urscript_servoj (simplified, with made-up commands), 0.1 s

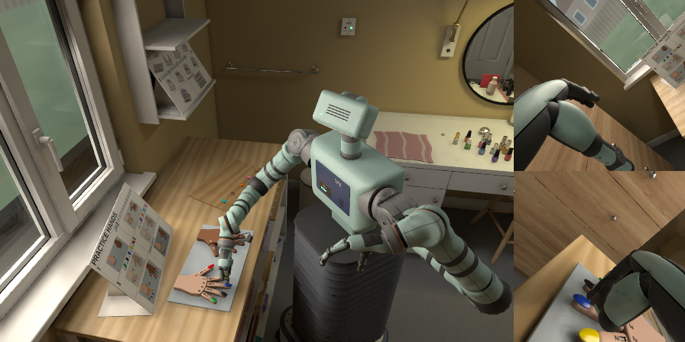R joints 30 30 -34 100 62 -55 9, 492 -51 823, 13 28 -95, 65 70 30, 0, tips 18 37 68, 15 38 104, 5 37 63. L joints -3 83 62 123 131 -89 37, 355 363 1250, 38 -18 -91, -82 38 -42, 81, tips 13 10 103, 18 -89 104, 3 -90 105. Torso joints 253. Base. Camera 783 802 1930, -37 -73 -58, -88 47 -3
right: servoj([0.5172, 0.5225, -0.5875, 1.7497, 1.0868, -0.9517, 0.1622])
right: rq_move(255)
right: set_thumb([0.018, 0.037, 0.068])
right: set_index([0.015, 0.038, 0.104])
right: set_middle([0.005, 0.037, 0.063])
left: servoj([-0.0603, 1.4480, 1.0739, 2.1464, 2.2847, -1.5613, 0.6392])
left: rq_move(0)
left: set_thumb([0.013, 0.010, 0.103])
left: set_index([0.018, -0.089, 0.104])
left: set_middle([0.003, -0.090, 0.105])
set_torso([0.253])
set_base([0.000, 0.000, 0.0000])

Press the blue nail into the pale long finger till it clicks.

right: servoj([0.5105, 0.5174, -0.5927, 1.7333, 1.0778, -0.9336, 0.1450])
right: set_thumb([0.018, 0.038, 0.068])
right: set_index([0.015, 0.039, 0.105])
right: set_middle([0.005, 0.036, 0.062])
set_base([0.000, 0.000, -0.0003])
